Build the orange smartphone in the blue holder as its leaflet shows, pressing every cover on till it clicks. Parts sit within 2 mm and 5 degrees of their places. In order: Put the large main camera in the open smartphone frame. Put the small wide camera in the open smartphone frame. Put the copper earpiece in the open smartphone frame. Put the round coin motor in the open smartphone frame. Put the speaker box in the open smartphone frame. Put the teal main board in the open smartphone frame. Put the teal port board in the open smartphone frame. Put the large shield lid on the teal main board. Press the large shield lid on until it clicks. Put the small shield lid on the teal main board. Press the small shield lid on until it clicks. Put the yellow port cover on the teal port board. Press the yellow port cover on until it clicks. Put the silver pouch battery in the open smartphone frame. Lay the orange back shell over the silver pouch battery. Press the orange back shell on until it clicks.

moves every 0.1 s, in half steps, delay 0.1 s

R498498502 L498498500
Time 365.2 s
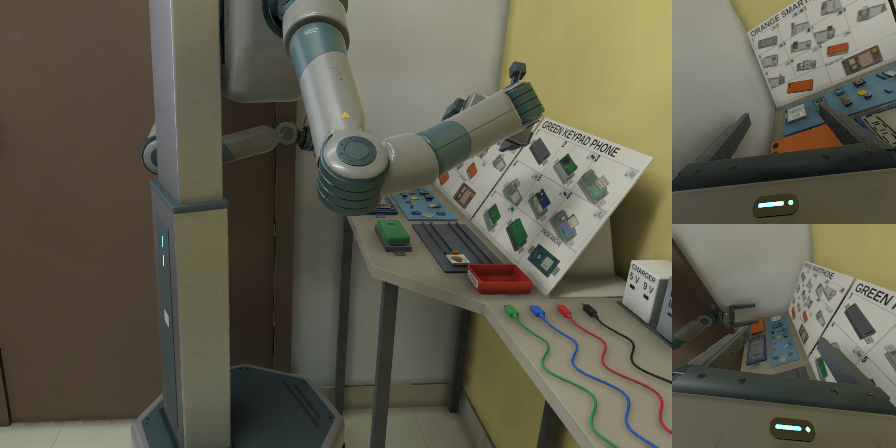C517 R574544574498534594593536488128e503543471 L530582688595522521514530406128e386579649

R498492502 L498494500
R498480500e500482500 L498482500e500482500
R498462500e500464500 L498464502e500464500
R498444500e500448500 L498444502e502450500
R496432502e504442498 L498432502e504446498
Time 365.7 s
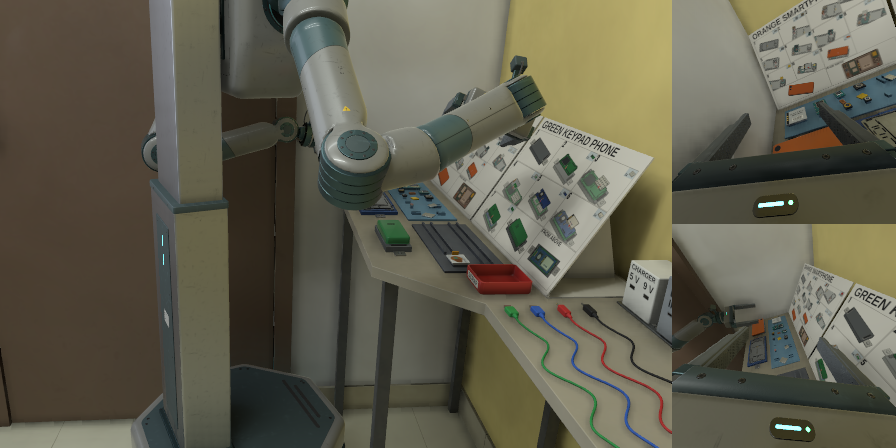C517 R574540574498534594593536488128e503540471 L530578688595522521514530406128e386577649

R496436502e502442498 L498436500e504446498
R498440502e500444500 L498442500e502446498
R498444500e500446500 L498444500e500446498
R498446500e500448500 L498446502e500446498
R498454502e496450502 L498456502e498446500
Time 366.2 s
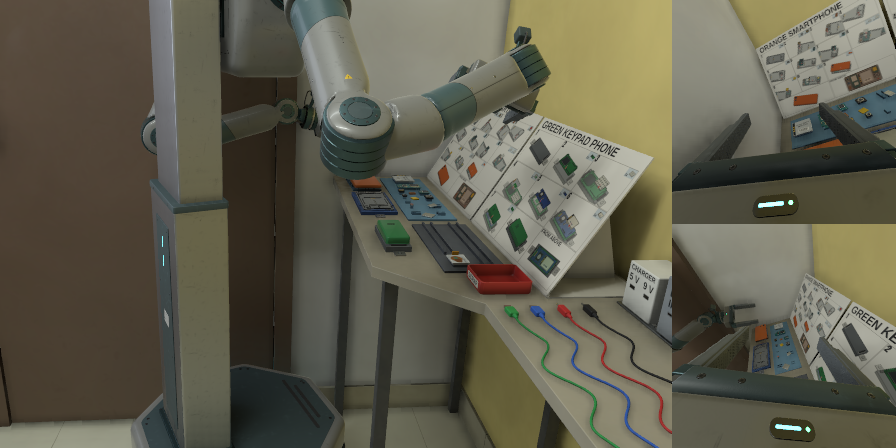C517 R574528574498534594593536488128e504529471 L530566688595523521514530406128e386566649

R496470502e494464503 L498472502e496458500
hold
hold
hold
hold
R498520500 L514494486495502505500e528508478
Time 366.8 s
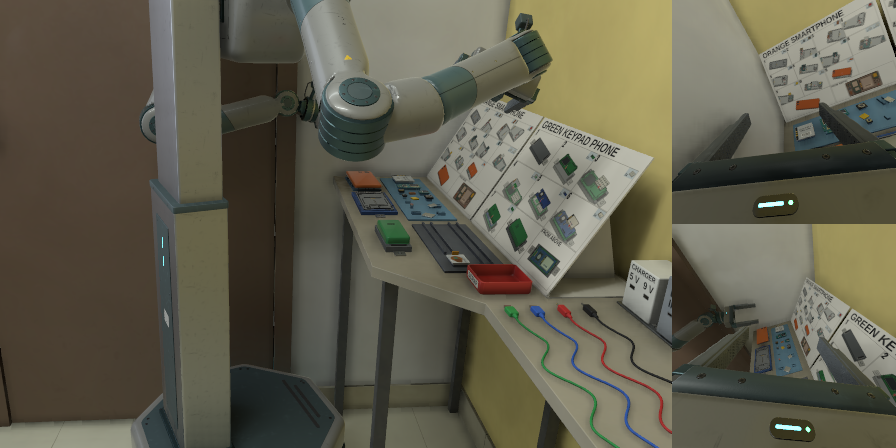C517 R574523574498534594592536488128e503522472 L530562688595522521514530406128e386559649

R498544502 L532492468489504511500e561516454
R498578502 L561486444482508518500e605526438
R500604500 L581482425477510525500e642532440
R498624500 L596480411473514530500e662536474
R498632502 L601480407470514532500e669538517
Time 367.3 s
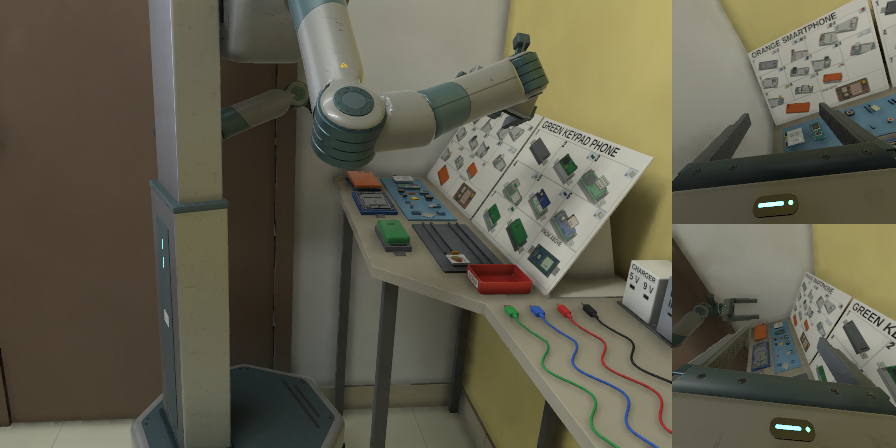C517 R574534574498534594593536489128e500526474 L539560680593532516508523403128e400562641

R497630504 L599478409470514532500e670534557
R497622504 L590480416472512532500e667524562
R496600502 L572484432477510527500e640514557
R496574500 L552488447484508520500e607506551
R496544499 L530492468491506511500e563502538
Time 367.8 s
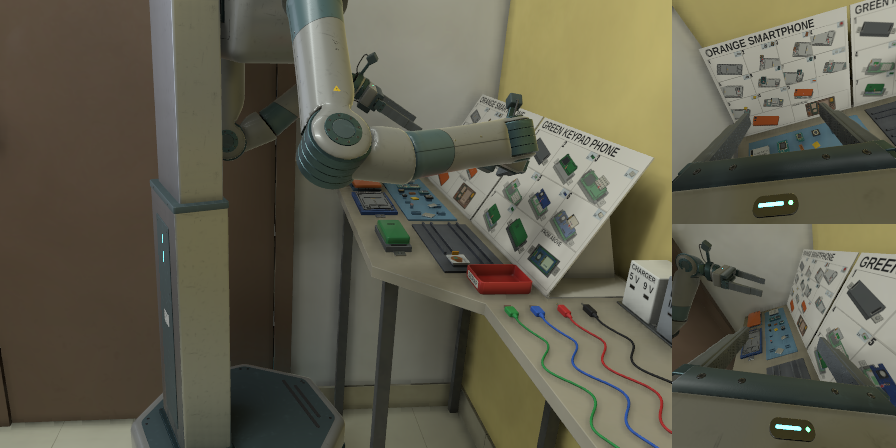C517 R574560574498534594592536489128e495536481 L559556662585553499497504400128e433568647

L512494484
hold
hold
hold
hold
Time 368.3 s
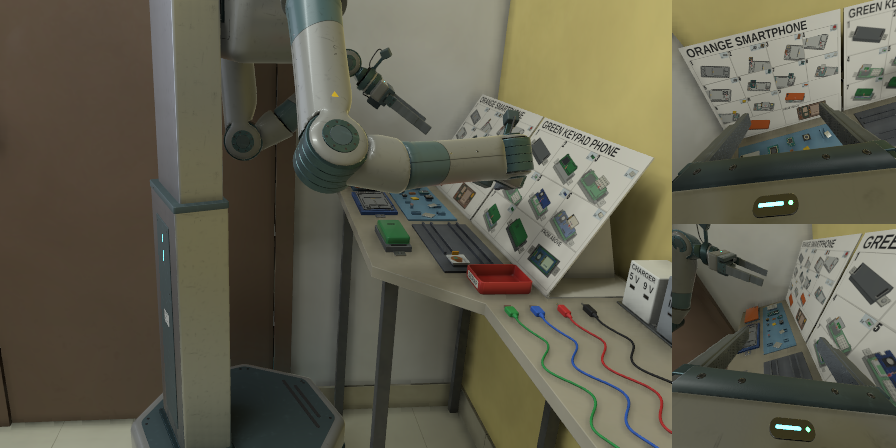C517 R574565574498534594592536489128e495538483 L562555658582557495494500400128e440569652

hold
hold
R496494502 L494496503
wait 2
R496498500
R496498500
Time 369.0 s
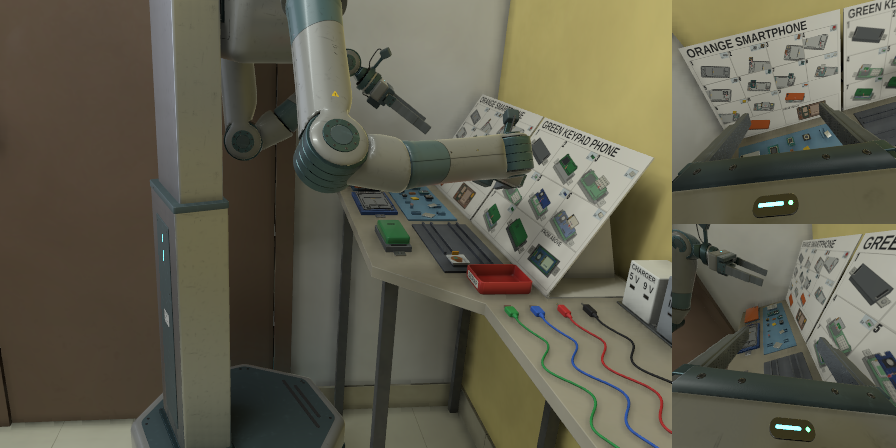C517 R574565574498534594592536488128e495538483 L562555658582557495494500400128e440569652

hold
hold
hold
Le502502516
hold
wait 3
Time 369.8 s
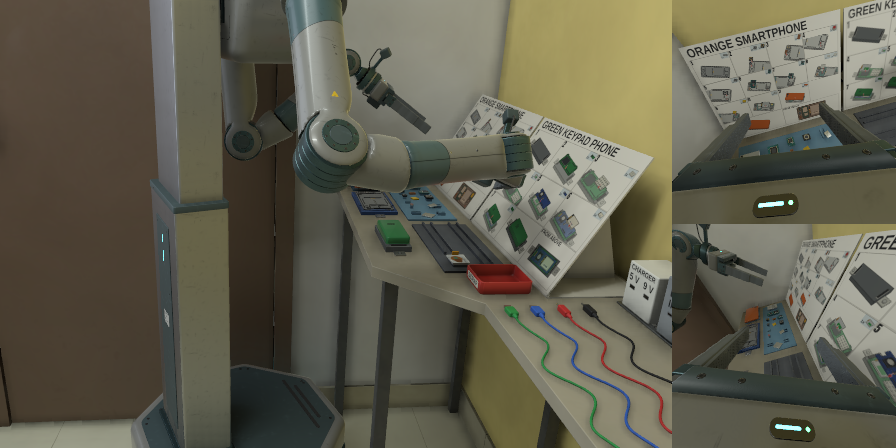C517 R573565574498534594592536488128e495538483 L562555658582557495494500400128e440569654

hold
B499496497
B498490492
B496483487
B494477481
B492470475
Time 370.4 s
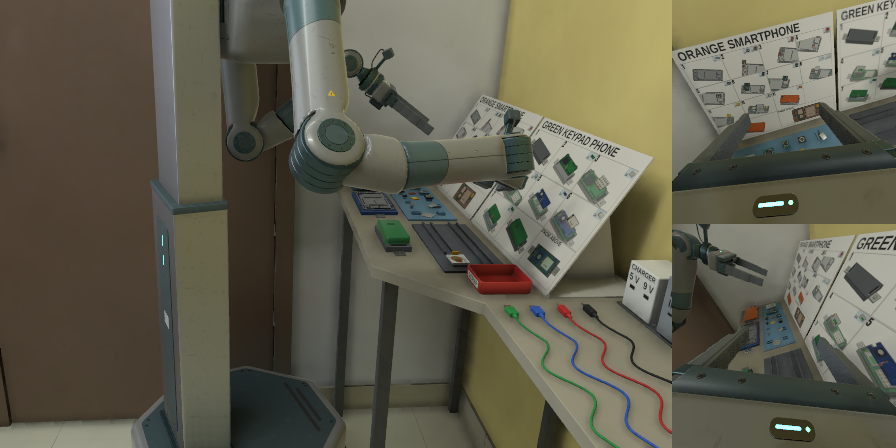C517 R574565568500535594592536486128e493538478 L564555652582557493492500400128e443569650

B491463470
B489458466
B487454462
B486449459
L496498500 B485445455
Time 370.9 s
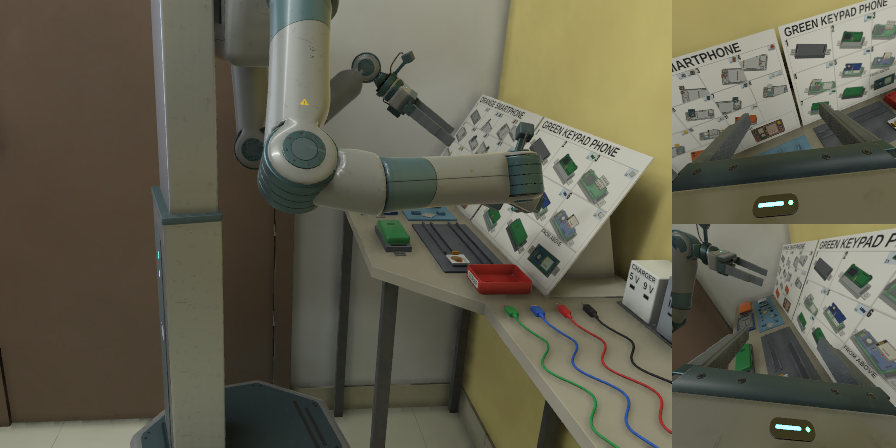C517 R572565531512535593590536475128e481538451 L573555615580557484480500402128e452569628

B484442452
B483439450
B483438449
B482437448
B482437448
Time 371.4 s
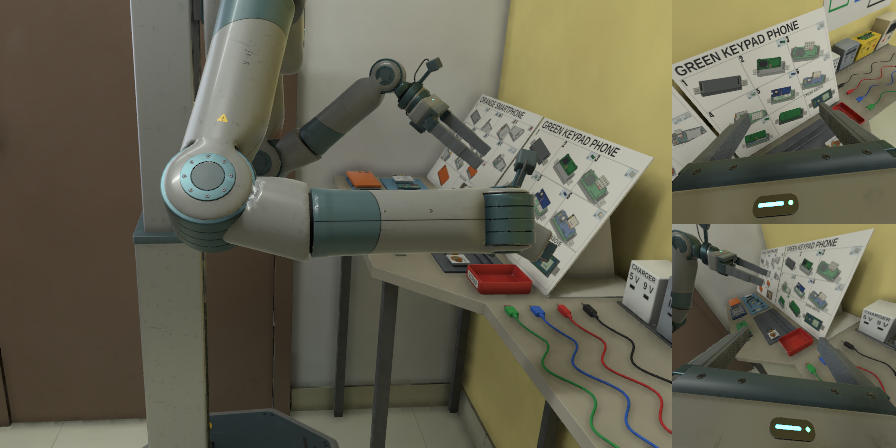C517 R562565474529534589584536459128e457538414 L578555557576557469462500407128e461569593

B482437449
B483438450
B483440451
B484443453
B485447456
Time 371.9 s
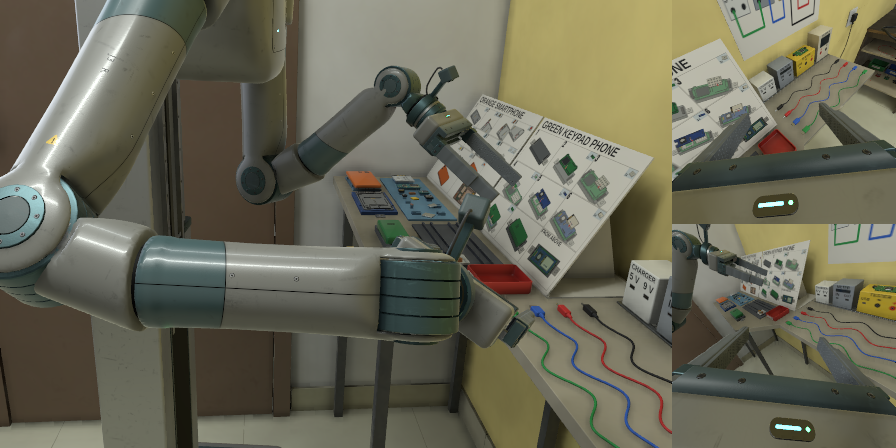C517 R539565418545534582574536444128e425538379 L571555496569557455445500417128e463569554

B487451460
B488456464
B490461468
B491467472
B493473478
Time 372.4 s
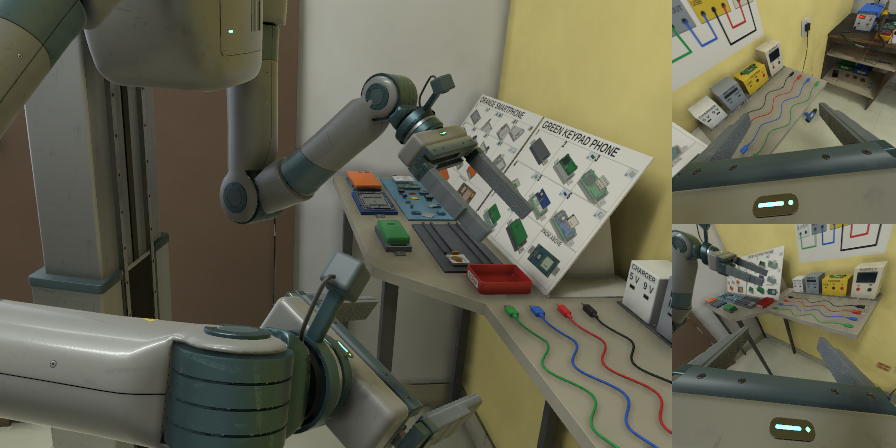C517 R514565379557534575565536433128e396538357 L558555452561557445433500426128e460569525

B495479483
B497486488
B498493494
hold
hold
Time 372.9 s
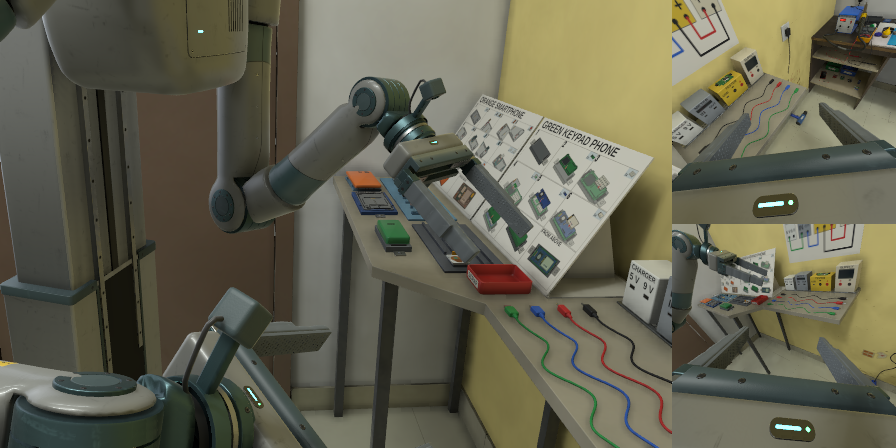C517 R503565365562534571561536430128e384538350 L551555435558557442429500430128e458569514

hold
hold
hold
hold
hold
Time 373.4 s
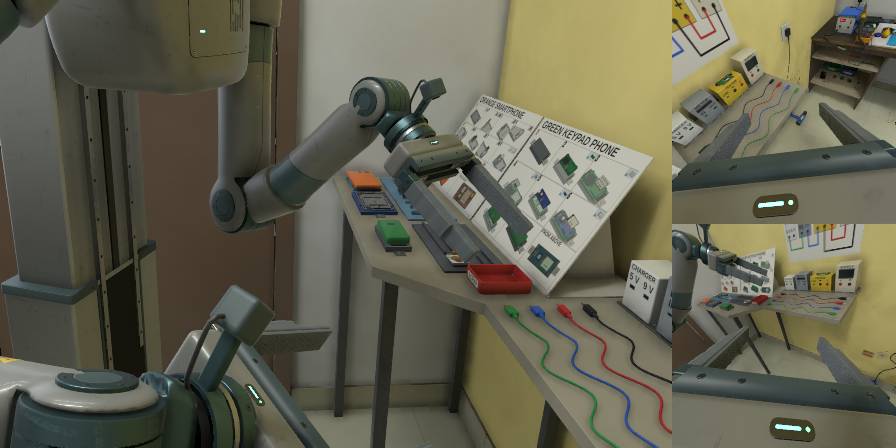C517 R503565365561534571561536430128e384538350 L551555435558557442429500430128e458569514

hold
L499498526500502500500e490500499
L498498551e476500501
L499498585500504500500e462498503
L498498611500506500500e461498507
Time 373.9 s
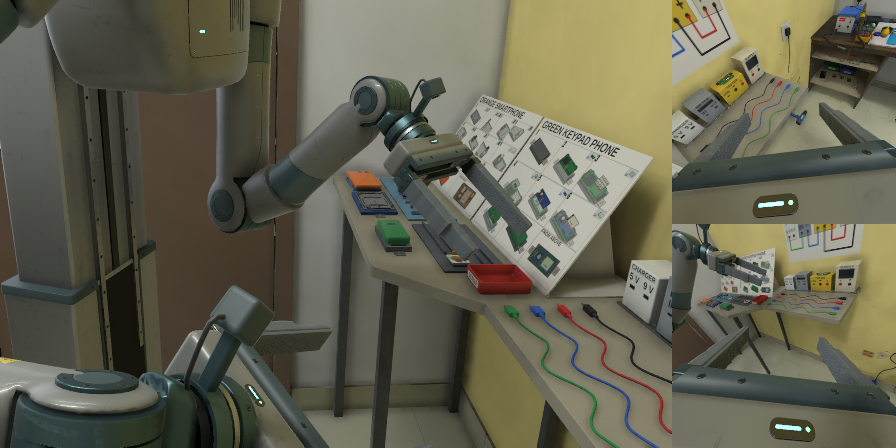C517 R504565365561534571561536430128e384538350 L551555438557557441428500430128e456569514

L500498631500506502500e468500514
L499500639502506502500e482502534
L500500643502506500500e496504561
L500500643502506500500e502506562
L500500645502508500500e508504578
